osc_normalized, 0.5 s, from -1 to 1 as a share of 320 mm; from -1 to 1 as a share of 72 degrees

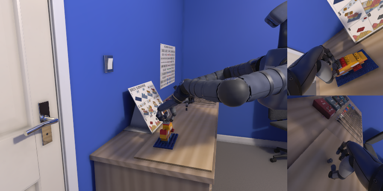R 487 -580 42, -1 0 -100, -12 -99 0, 23, tips 17 20 106, 17 74 107, 6 43 75, -10 40 66, -21 39 59. L 596 88 113, 0 0 -100, -99 11 0, 0, tips 18 -38 102, 18 -59 107, 6 -43 69, -10 -40 62, -21 -40 56. Base. Camera 496 1068 440, 21 -96 -18, -98 -21 -1

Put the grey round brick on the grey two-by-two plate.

[0.000, 0.000, 0.000, 0.000, 0.000, 0.000, 0.52, 0.000, 0.000, 0.000, 0.000, 0.000, 0.000, 0.000, 0.000, 0.000, 0.000, 0.000, 0.000, 0.000, 0.000, 0.000, 0.001, 0.000, 0.004, 0.000, 0.000, 0.000, 0.97, -0.001, 0.014, 0.008, -0.002, -0.012, 0.010, 0.000, -0.003, -0.009, 0.000, -0.005, -0.009, 0.001, -0.003, -0.009, 0.000, 0.000, 0.000]
